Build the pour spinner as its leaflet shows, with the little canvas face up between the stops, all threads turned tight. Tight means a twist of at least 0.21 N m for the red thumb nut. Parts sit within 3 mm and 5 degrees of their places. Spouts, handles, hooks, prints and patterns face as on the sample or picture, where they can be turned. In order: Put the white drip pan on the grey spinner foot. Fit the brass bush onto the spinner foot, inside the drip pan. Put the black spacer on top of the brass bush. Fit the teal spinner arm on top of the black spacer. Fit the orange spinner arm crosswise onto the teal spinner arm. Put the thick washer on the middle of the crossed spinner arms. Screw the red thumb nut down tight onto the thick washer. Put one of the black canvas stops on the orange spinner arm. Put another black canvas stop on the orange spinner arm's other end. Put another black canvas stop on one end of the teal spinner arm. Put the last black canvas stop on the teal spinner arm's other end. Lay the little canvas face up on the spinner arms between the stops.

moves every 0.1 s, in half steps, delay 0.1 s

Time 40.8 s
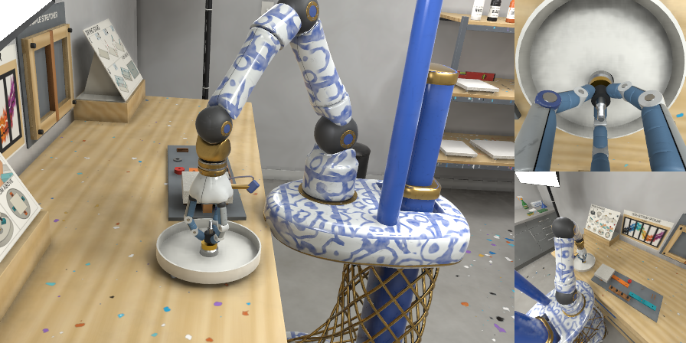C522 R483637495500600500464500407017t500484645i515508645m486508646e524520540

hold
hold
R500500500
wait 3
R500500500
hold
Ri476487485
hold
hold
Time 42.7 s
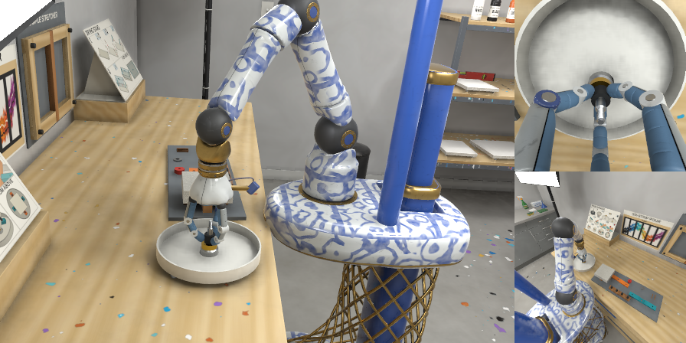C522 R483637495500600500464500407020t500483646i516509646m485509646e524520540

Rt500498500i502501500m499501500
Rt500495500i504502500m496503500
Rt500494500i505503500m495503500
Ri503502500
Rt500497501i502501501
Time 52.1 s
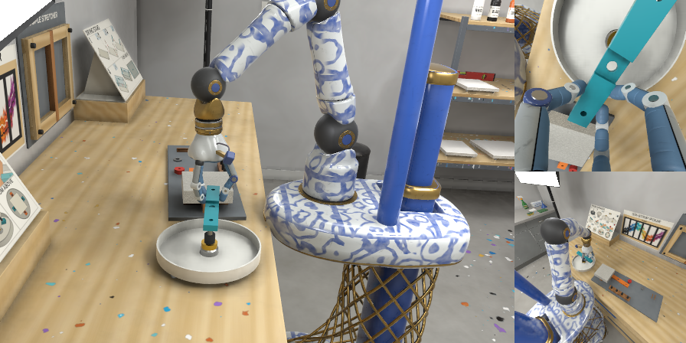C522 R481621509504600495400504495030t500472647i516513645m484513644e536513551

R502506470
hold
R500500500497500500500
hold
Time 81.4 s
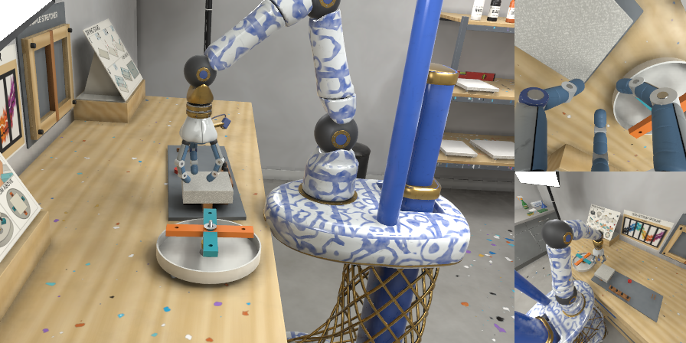C522 R471619540500600499533499406047t500469647i527516647m473516647e537512558

R471512598501478502500
R472514599500478500500
R473516597500480500500
R471520598501480502500
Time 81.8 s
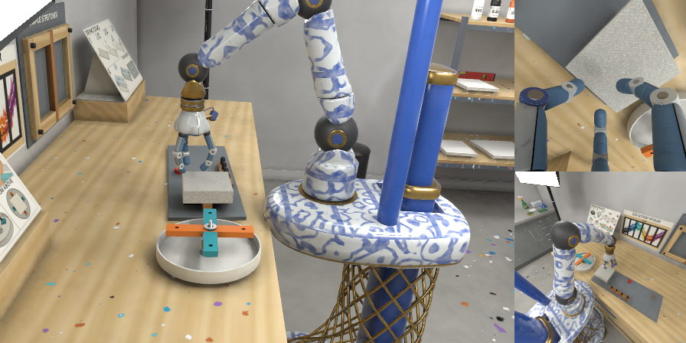C522 R465622562500600499548499412047t500469647i527516647m473516647e532514563

R471522598501480502500
R471524598501480502500
R473528597501482502500e458522531
R473532594501484502500
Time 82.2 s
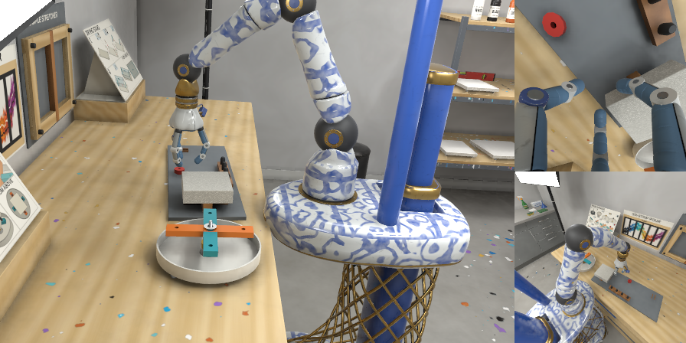C522 R459627584500600499561499421047t500469647i527516647m473516647e524517571

R474538588501486502500
R479542576501490502500
R486542550501494502500
R493530523501496502500
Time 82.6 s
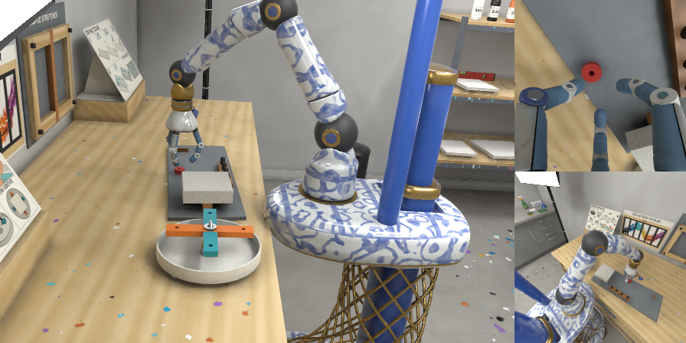C522 R454635603501600499569499428047t500469647i527516647m473516647e514524580

R498514507
hold
hold
hold
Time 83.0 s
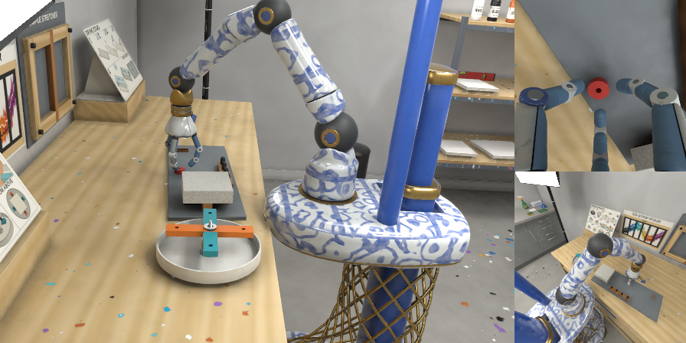C522 R453639606500600500570500429047t500469647i527516647m473516647e512526582

hold
R498502501
R497506500
R497510500
R499512498
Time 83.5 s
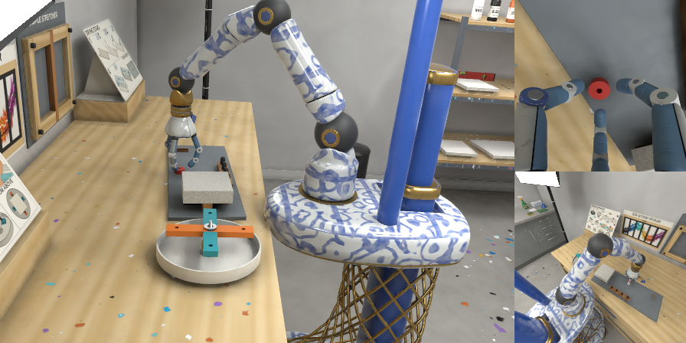C522 R452640606500600500570500429047t500469647i527516647m473516647e511526582

R500516500
R500520500
R500514500
hold
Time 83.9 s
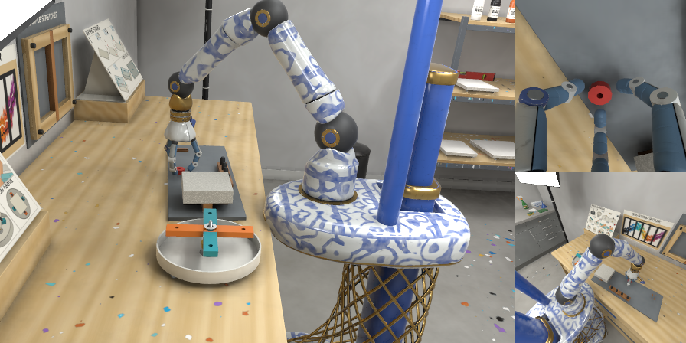C522 R452643606500600500570500429047t500469647i527516647m473516647e510528583

hold
Rt500503500i498499500m502499500
Rt500509500i493496500m507496500
Rt500512500i490494500m510494500
Rt500511500i490494500m510494500
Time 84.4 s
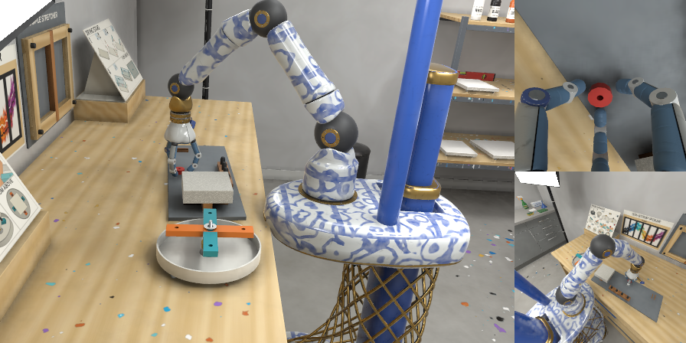C522 R452644606500600500570500429042t500472647i526515647m475515647e509528583

Rt500506500i495497500m505497500
Rt500502499i498499499m501499499
Rt500507496i491495495m509495495
Rt500513493i483490491m517490491
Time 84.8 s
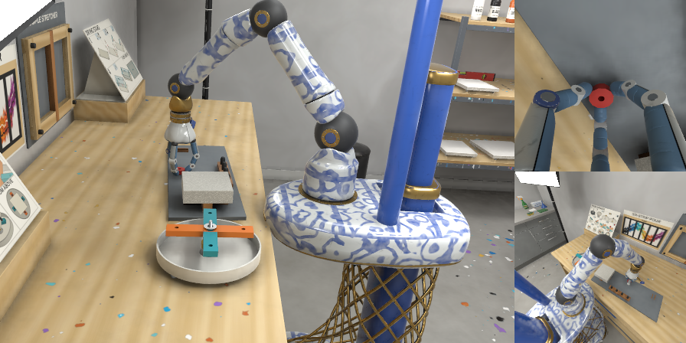C522 R452644606500600500570500429028t500479648i520512647m481511647e510528583

Rt500517492i479488488m521488488
hold
hold
R502480499500498500500
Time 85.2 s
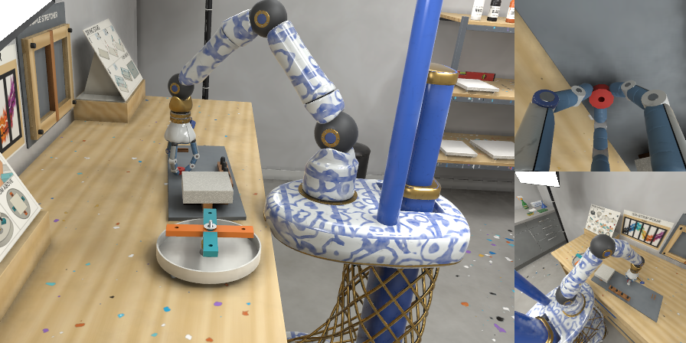C522 R452644606500600500570500429025t500481646i519511646m482511646e509528583

R502458490500494500500
R511444466500488500500
R518440439500484500500
R523446420500480500500
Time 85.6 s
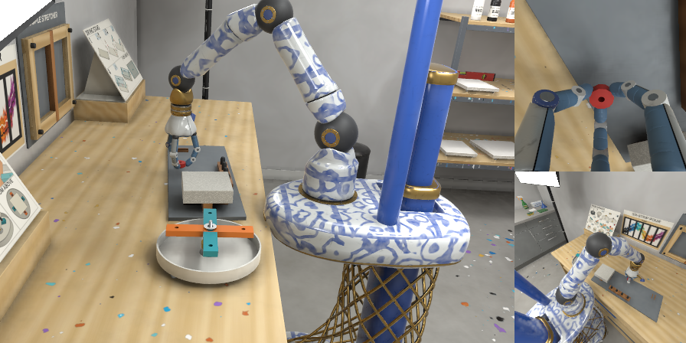C522 R453636603500600500574500433025t500481646i519511646m482511646e514524580

R527458409502476499500
R527470406500472497500
R529476405499470498500
R529480405499470498500
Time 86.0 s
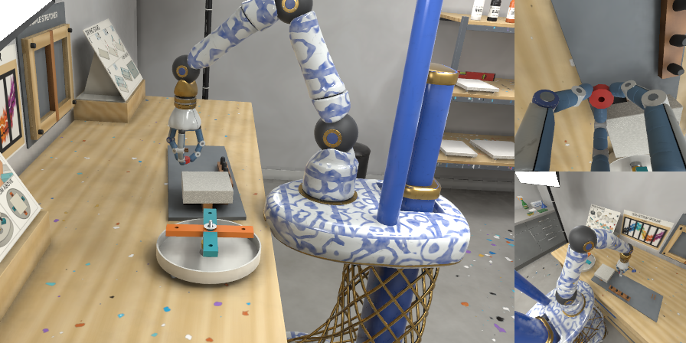C522 R459627584500600501585501447025t500481646i519511646m482511646e524517571

R529482402499468498500
R528484401499468498500
R529486402497466500500
R529490402497466500500
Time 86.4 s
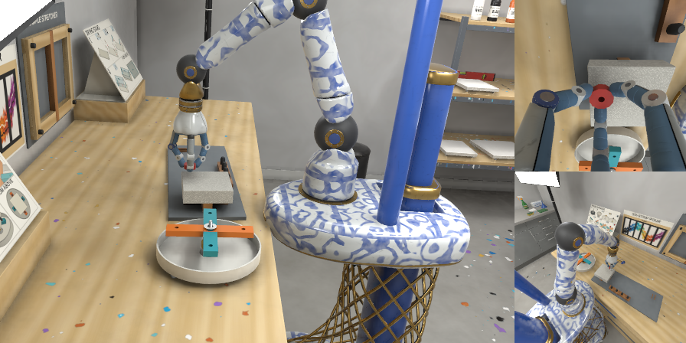C522 R465623562500600501595500468025t500481646i519511646m482511646e531514565

R529492402500466500500
R529492402500466500500
R528494401499468498500
R527496403499470498500
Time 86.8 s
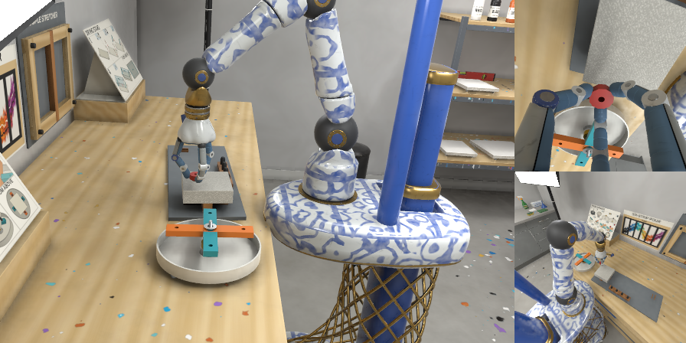C522 R471621540500600501600501495025t500481646i519511646m482511646e535512560

R529498402497470500500
R529498402497472500500
R528500401499474498500
R527504403499476498500
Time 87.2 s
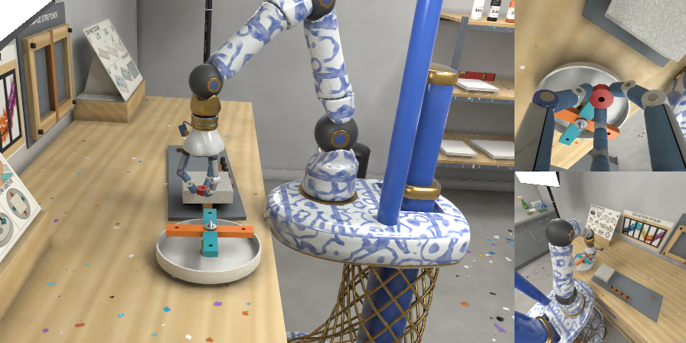C522 R477620518500600501598500517025t500481646i519511646m482511646e534513556

R527504409497480500500
R522506426497486500500
R516510446500490500500
R507506474
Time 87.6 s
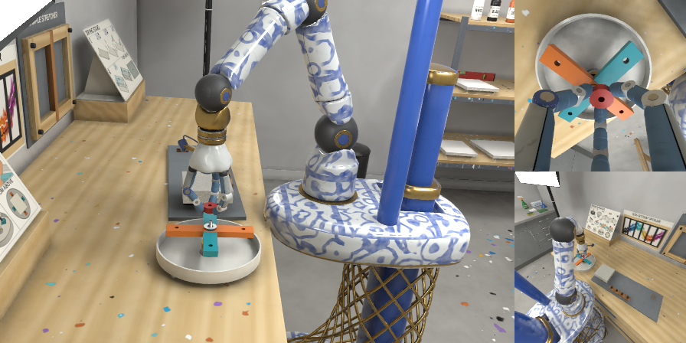C522 R482621498500600501595500532025t500481646i519511646m482511646e528516550

R502500493
hold
R498500501497500500500
hold
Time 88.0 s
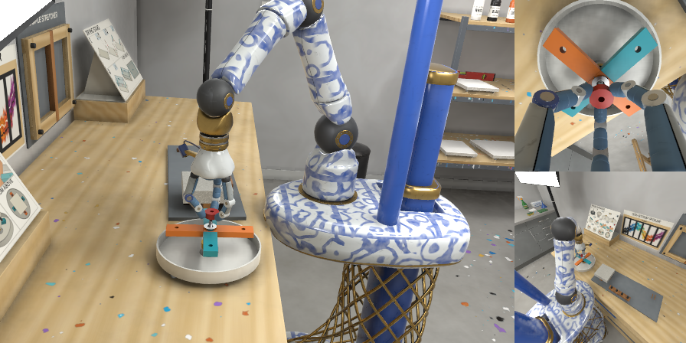C522 R483622494500600501594500534025t500481646i519511646m482511646e527517548

hold
hold
hold
R500504500
R500510500
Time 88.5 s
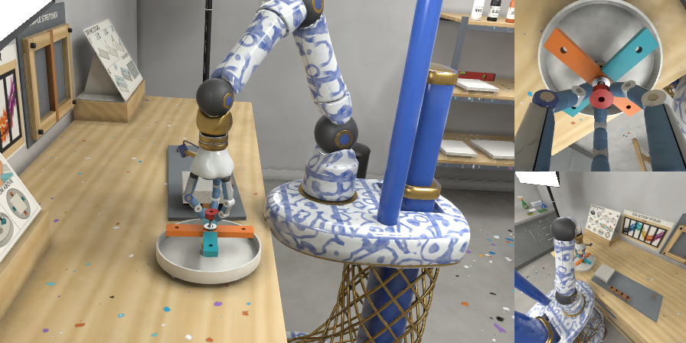C522 R483622494500600500594500534025t500481646i519511646m482511646e527516548

R498518501
R501520502
R501512502
hold
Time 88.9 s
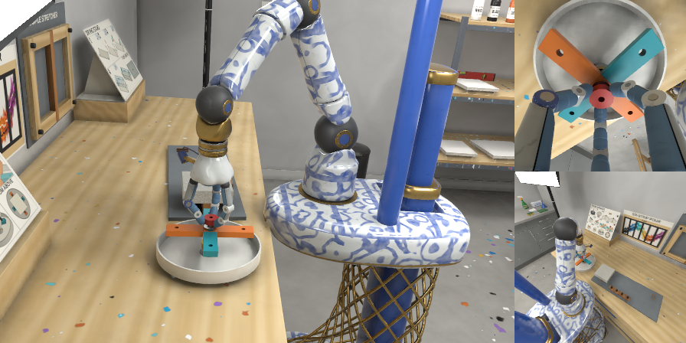C522 R483626495500600500594500534025t500481646i519511646m482511646e525517548

hold
R500502500501538502500t500522488i472484481m527484482
R500502500501576502500t500525486i469482478m530483479
R500502500500596500500m530482479
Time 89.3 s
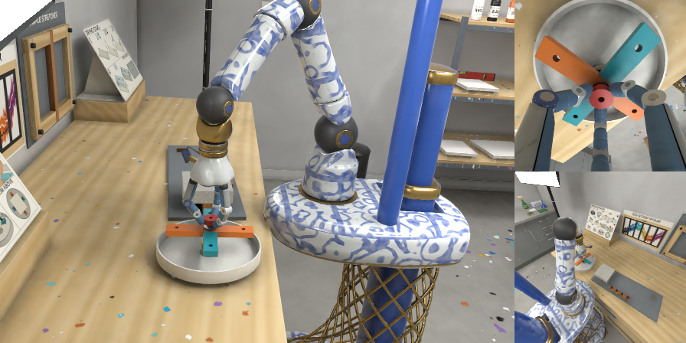C522 R483626495500600500599500515024t500481646i519510646m483511646e525517547

R500502500500606500500
R500500500502608499500i468483478
R502502499502608499500
R502502499500608500500
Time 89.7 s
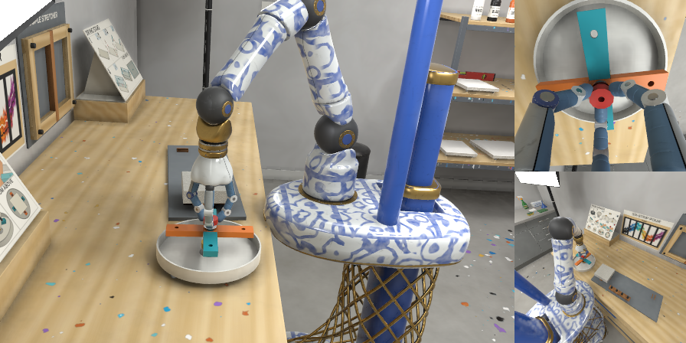C522 R483626495500600500580500440024t500481646i519510646m483511646e528517545

R502500499500610500500
R502502499500610500500e515500483
R500502497500608500500
R500502497500608500500
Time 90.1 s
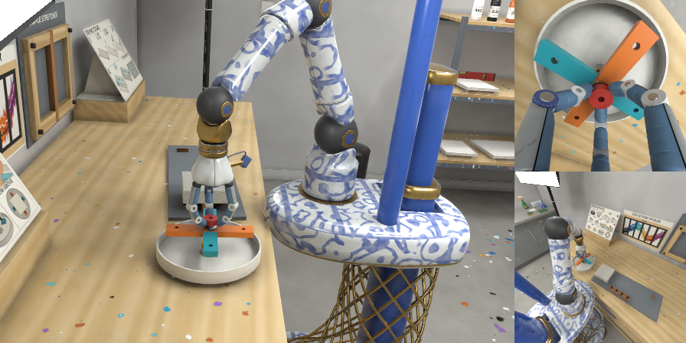C522 R483626495500600500509500400024t500481646i519510646m483511646e530517542

R500502497500608500500
R500502497500610500500
R499502496500610500500
R497502497500608500500
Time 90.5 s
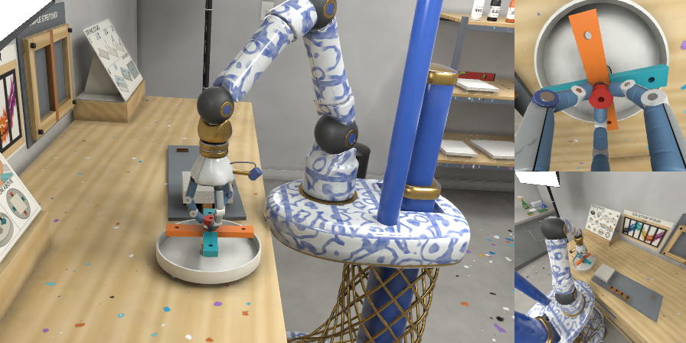C522 R483626495500600500432500427024t500481646i519510646m483510646e533516540

R497502497500608500500i468484478m529481479
R497502497500610500500
R497502497500610500500
R497502497500608500500
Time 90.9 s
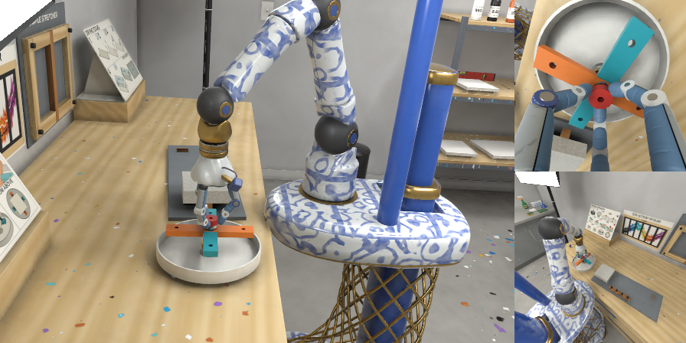C522 R484626495500600500400500501024t500481646i518510646m482510646e534517537

R499502498500610500500
R497502500501610502500
R497502500501608502500
R497502500500608500500
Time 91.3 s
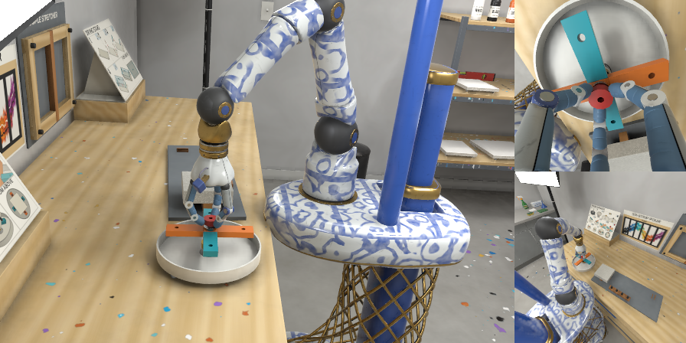C522 R484626495500600500434500575024t500481646i518510646m482509646e536517535

R497502500500610500500
R497502500502610499500
R497504500503608500500t500520490i476487486m524486486e514506479
R498504501501600502500t500507497i491495496m509495496
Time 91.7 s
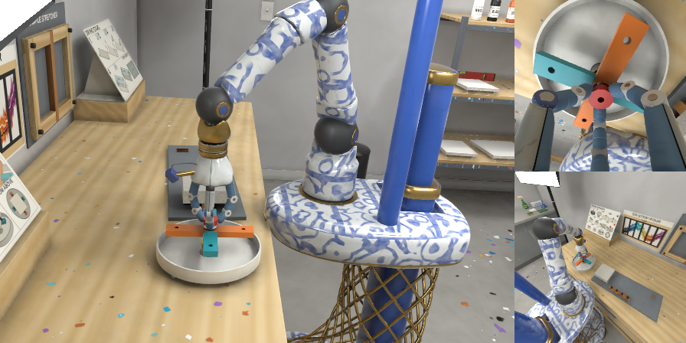C522 R483626494501600500511500599024t500481646i518511646m482510646e538517533

R500502500501586502500t500499500i501500500m501500500
R501504502502550499500t500499500m499500500
R501504502500510500500t500498500i501501500m498500500
R501502502500464500500t500498500i501501500m498500500
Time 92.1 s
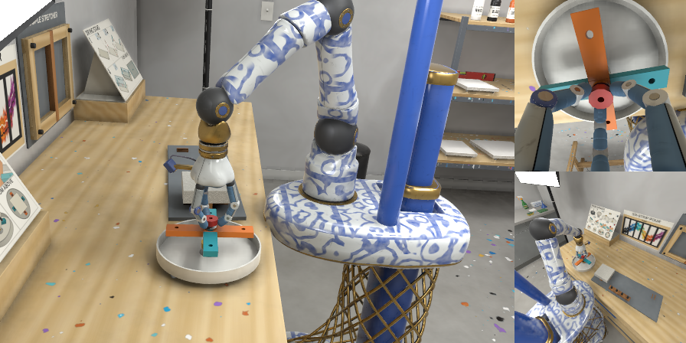C522 R483626495500600500558500582028t500479646i520511646m481511646e541518530

R501500502500428500500t500494500i504503500m495503500
R500500500500406500500t500490500i508505500m493505500
R500500500498394501500i507504500
R500500500497392500500t500495500i504502500
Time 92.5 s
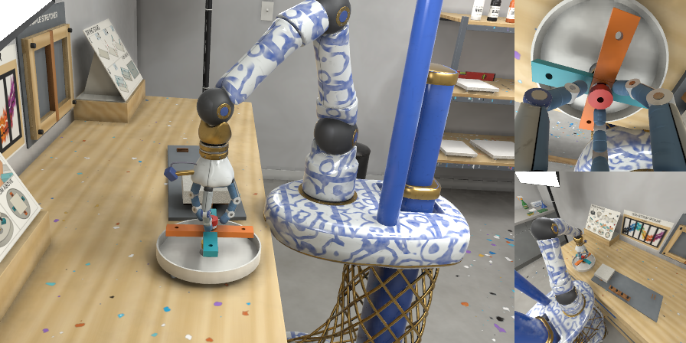C522 R484626495500600500504500600041t500471647i525514646m475514646e539517532

R500500500499392498500t500499500
R500498500500392500500t500501500
R500498500500392500500
R500500500499390498500
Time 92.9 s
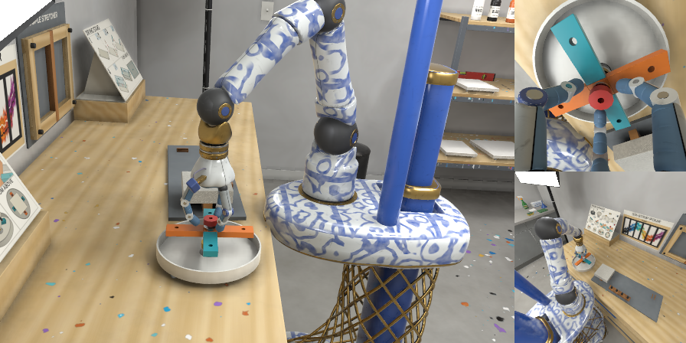C522 R484626495500600500429500571047t500468647i527516646m473516646e537517535

R500500500499390498500
R498500501498390501500
R500498500498392501500
R500498500500390500500
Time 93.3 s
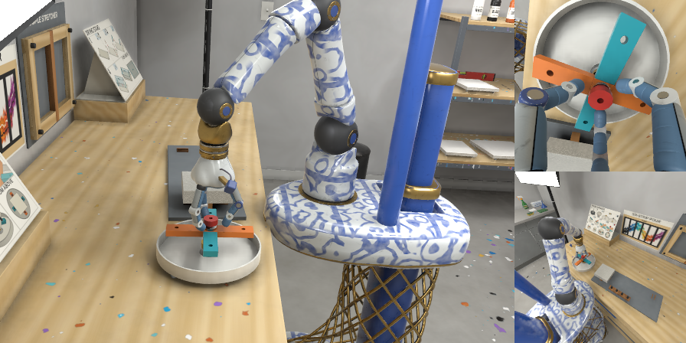C522 R484627495500600500400500495047t500469647i527516646m473516646e535517537

R500500500499390498500
R500500500499390498500
R500500500500392500500
R500500500500392500500
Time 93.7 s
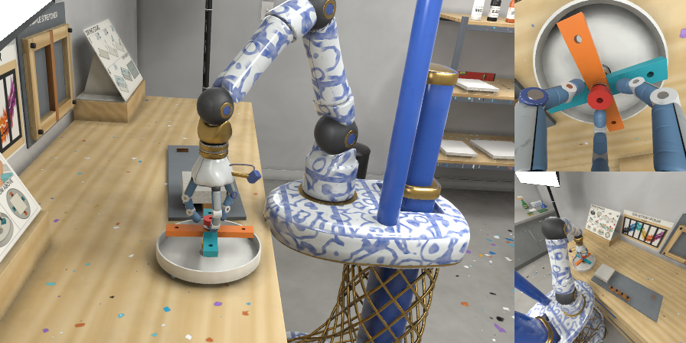C522 R484626495500600500437500422047t500469647i527516646m473516646e532517540

R501500502500390500500e495500504
R501500502500392500500
R502498499499392498500
R500498500499392498500
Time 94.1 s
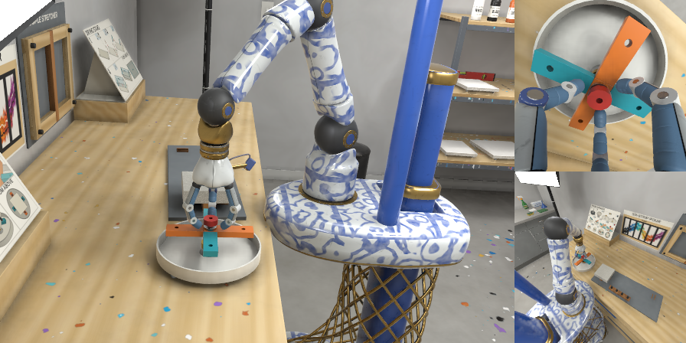C522 R484627495500600501516500401047t500469647i527516646m473516646e531517541

R498500501498392501500
R500500500498390501500
R500500500500392500500
R500500500500392500500
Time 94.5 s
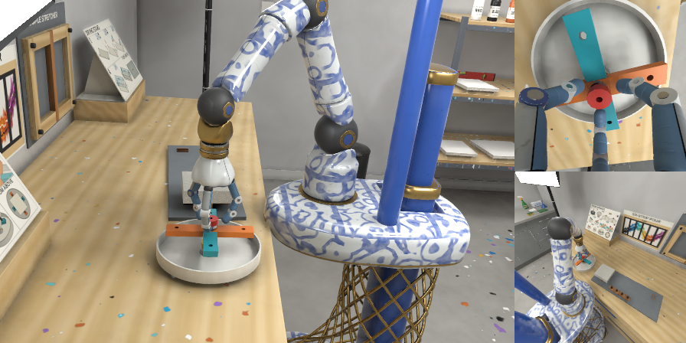C522 R484626495500600500584500445047t500469647i527516646m473516646e529517544

R500500500500392500500t500502500i498499500m502499500
R500500500499400498500t500506498i493496498m507496498
R500498500497416500500t500501500i499500500m502499500
R500498500498450501500t500506498i493496498m508496498
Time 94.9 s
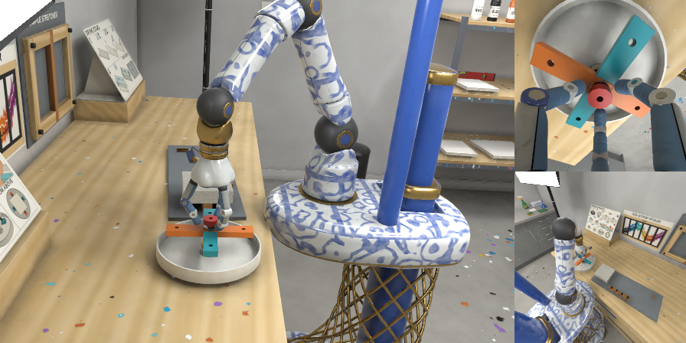C522 R484627494500600500598499520039t500472646i524514645m476514646e526518546

R500500500500482500500t500498501i502501501m498501501
R500500500i502501501
Rt500500501i501500501m500500501
Rt500507501i494497501m506496501
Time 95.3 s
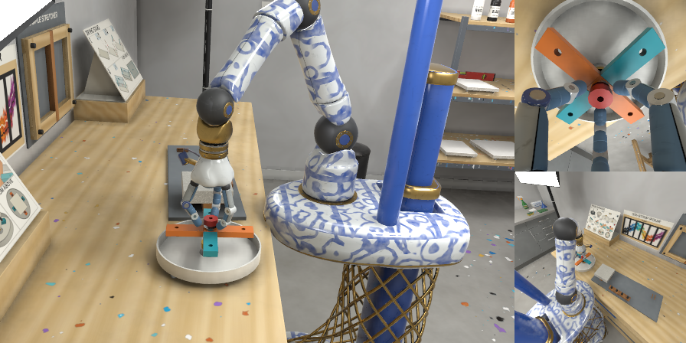C522 R484626495500600500594500535040t500471646i524514646m476514646e525518547

Rt500512500i490495500m509495500
Rt500506498i492496497m508496497
Rt500514493i482489490m518490490
Rt500523486i472483480m528484480
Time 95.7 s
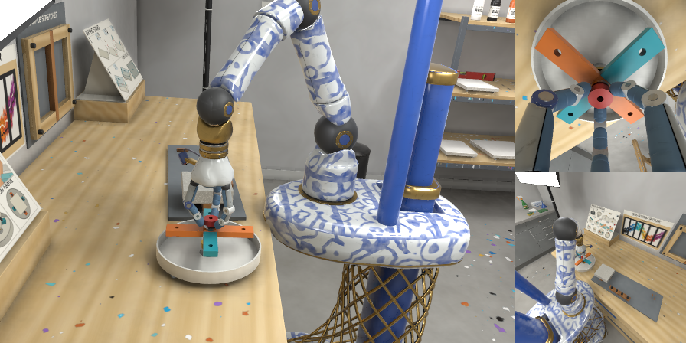C522 R484626495500600500594500534027t500478647i519511646m482510646e525518547

Rt500525486i470483479m529483479
Rt500522488i473485482m525485482
Rt500516492i479488488m519488488
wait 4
R500496500
hold
hold
R501496502500538500500
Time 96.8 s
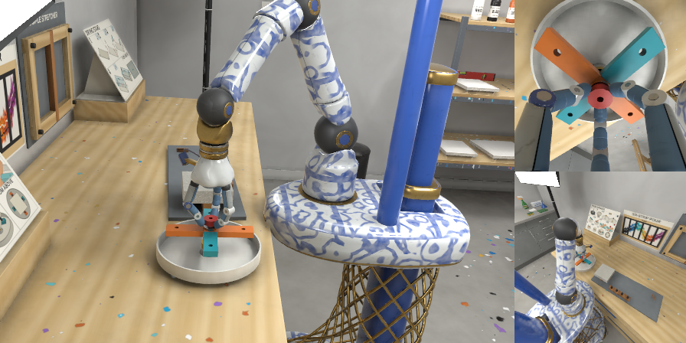C522 R484627495500600500594500534025t500479645i518510646m483510645e525518547

R501496502500576500500
R500496500501596502500t500518491i477487486m521487487
R501496502501606502500t500521490i475486484m523486485
R501496502500608500500t500523488i472484481m526484482
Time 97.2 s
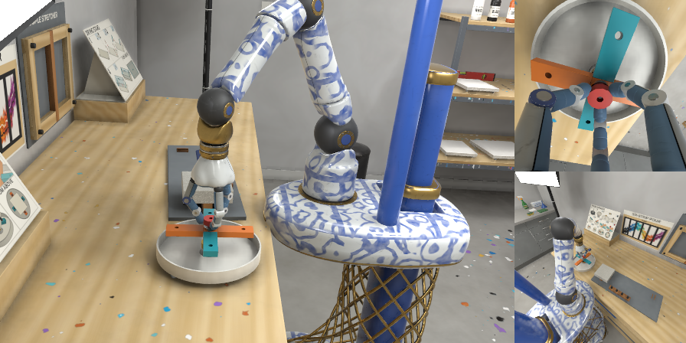C522 R484627494500600500597500477025t500479646i518510645m483509645e527517546

R501496502502608499500t500524487i471483480m528483480
R501496502502610499500
R501496502500608500500m528484480
R501496502500608500500
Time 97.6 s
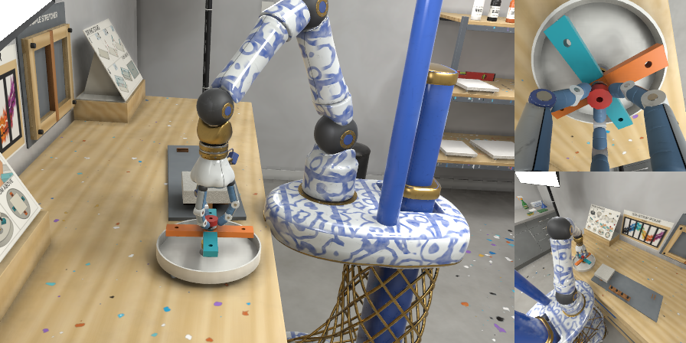C522 R483627494500600500548500412024t500479646i517510645m483509645e529517543

R501496502502610499500
R501496502502610499500
R503496500500608500500
R504496502500608500500e517498486
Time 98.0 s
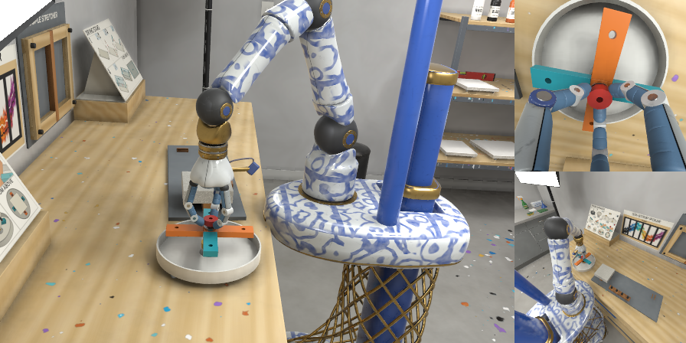C522 R483627495500600500467500406024t500479646i517510645m483509645e531517541

R504496502502608499500
R503496500502608499500
R503496500500610500500
R503496500501610502500
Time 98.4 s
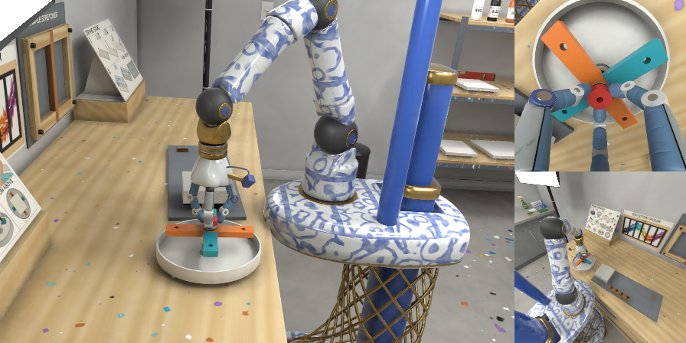C522 R483627495500600500408500460024t500479645i517511645m483509645e533517538

R503496500502610499500i473482480
R503498500502608499500
R503498500500610500500
R503496497500608500500
